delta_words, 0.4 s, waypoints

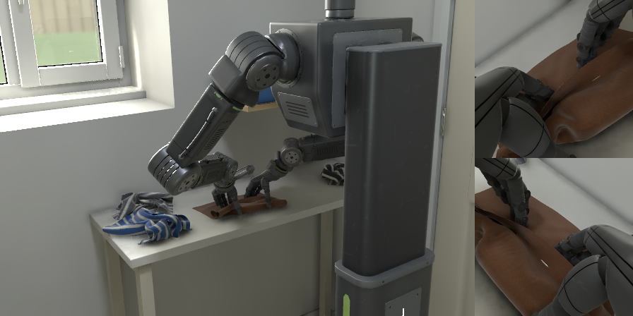R 45 600 1519, -18 96 -23, -70 4 72, 81, tips 12 -10 103, 18 88 104, 3 89 105, -11 90 102, -23 86 87. L -29 599 1472, 28 96 6, 35 -4 -94, 81, tips 13 10 103, 17 -85 105, 3 -90 105, -11 -90 103, -23 -86 87. Base. Camera 1420, -1 29 96, 100 3 0

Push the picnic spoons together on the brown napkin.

R right 1 down 2 near 2 tipaway 2 tipleft 1t500499500i500501499m500501500r500500500l499502498 L right 2 down 2 near 2 tipaway 2 tipleft 1t500500500i500497499m500500500r500500500l500498500
